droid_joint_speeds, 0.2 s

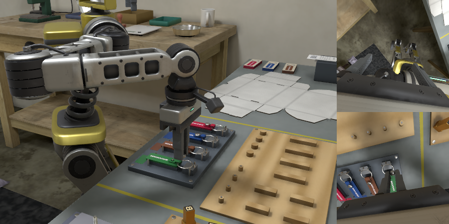R joints 86 130 -82 130 -85 92 -138, 161 -485 63, 0 -1 -100, -68 -74 0, 14. L joints 14 130 43 127 -22 100 -124, 180 214 301, 0 0 -100, 0 -100 0, 110. Torso joints 420. Base. Camera -52 -1162 457, 24 89 -39, 96 -26 0

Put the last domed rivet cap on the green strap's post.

[0.13, 0.21, -0.20, 0.48, -0.10, -0.06, 0.25, 0.92, 0.00, -0.03, -0.02, 0.09, -0.03, -0.07, 0.02, 0.00, 0.027, 0.000, 0.000, 0.00]
